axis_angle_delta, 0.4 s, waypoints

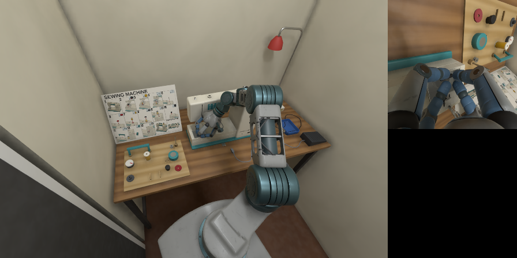R 552 -176 824, 13 53 -84, 81 43 40, 15, tips 0 -20 157, 14 0 157, 0 14 157, -17 0 156. Base. Head -26 47. Camera 11 128 1531, 61 -30 -74, -44 -90 0

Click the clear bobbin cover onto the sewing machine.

position: -0.2 0.0 0.9; rotation: 0.21 0.95 -0.24 0.1; gripper: 2.0; thumb: 0.0 -0.1 0.1; index: 0.4 0.0 0.0; middle: 0.0 0.5 0.0; ring: 0.0 0.0 0.0
base: 0.0 0.0 0.0
